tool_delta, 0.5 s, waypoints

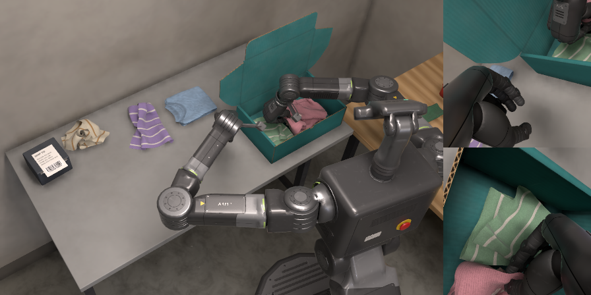R 272 1506 1254, 45 84 32, -85 51 -14, 4, tips 8 17 124, 18 30 116, 5 43 119, -11 42 119, -28 49 110. L 76 1392 1099, 0 100 5, -3 5 -100, 25, tips 15 -27 124, 21 -67 125, 4 -66 125, -13 -67 122, -28 -69 110. Base. Camera 1560, 3 80 60, 100 -3 0

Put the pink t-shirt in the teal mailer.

R500500500492503500539t508502500i502552508m499533506r498534502l500529499 L501500500500500500501t500500500i500500500m500500500r500500500l500500500 B500500500
